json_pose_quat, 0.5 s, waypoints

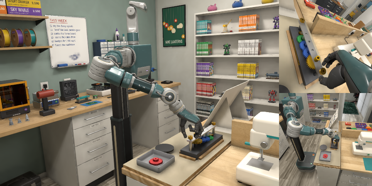R 543 -230 122, -1 -1 -100, 83 56 -1, 32, tips 15 23 124, 24 70 126, 6 71 125, -10 40 66, -22 39 59. Base. Camera 990 -1192 550, -59 78 -20, 80 60 -5
{"arm": {"position": [0.543, -0.230, 0.122], "rotation": [0.004, -0.469, -0.883, 0.007], "gripper": 0.032, "thumb": [0.015, 0.023, 0.124], "index": [0.024, 0.070, 0.126], "middle": [0.006, 0.071, 0.125], "ring": [-0.010, 0.040, 0.066], "little": [-0.022, 0.039, 0.059]}, "base": [0.000, 0.000, 0.000]}

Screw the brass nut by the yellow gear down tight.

{"arm": {"position": [0.543, -0.229, 0.123], "rotation": [0.004, -0.180, -0.984, 0.000], "gripper": 0.033, "middle": [0.006, 0.070, 0.125], "ring": [-0.010, 0.040, 0.065], "little": [-0.021, 0.039, 0.059]}}
